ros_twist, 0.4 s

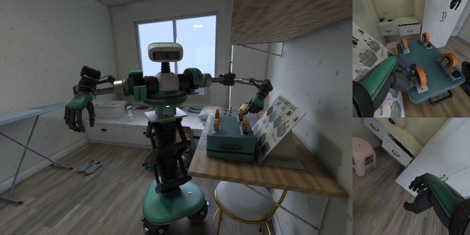R 423 -490 1116, 1 1 -100, 82 -57 0, 42, tips 15 18 125, 21 75 125, 4 76 125, -12 76 122, -28 78 109. L 396 368 1032, -37 -45 -81, -77 64 0, 2, tips 15 -35 124, 16 -58 126, 7 -45 63, -10 -43 56, -22 -42 51. Base. Camera 1138 -412 1336, -88 38 -30, 41 91 -4

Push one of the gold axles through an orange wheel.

right_twist: {linear: {x: 0.000, y: 0.000, z: 0.000}, angular: {x: 0.00, y: 0.00, z: 0.00}}
right_gripper: {position: 0.042}
right_thumb: {thumb_x: 0.000, thumb_y: 0.000, thumb_z: 0.000}
right_index: {index_x: 0.000, index_y: 0.000, index_z: 0.000}
right_middle: {middle_x: 0.000, middle_y: 0.000, middle_z: 0.000}
right_ring: {ring_x: 0.000, ring_y: 0.000, ring_z: 0.000}
right_little: {little_x: 0.000, little_y: 0.000, little_z: 0.000}
left_twist: {linear: {x: 0.000, y: 0.000, z: 0.000}, angular: {x: 0.00, y: 0.00, z: 0.00}}
left_gripper: {position: 0.003}
left_thumb: {thumb_x: -0.007, thumb_y: 0.039, thumb_z: 0.011}
left_index: {index_x: -0.005, index_y: -0.040, index_z: 0.013}
left_middle: {middle_x: 0.000, middle_y: 0.000, middle_z: 0.000}
left_ring: {ring_x: 0.000, ring_y: 0.000, ring_z: 0.000}
left_little: {little_x: 0.000, little_y: 0.000, little_z: 0.000}
cmd_vel: {linear: {x: 0.000, y: 0.000}, angular: {z: 0.000}}
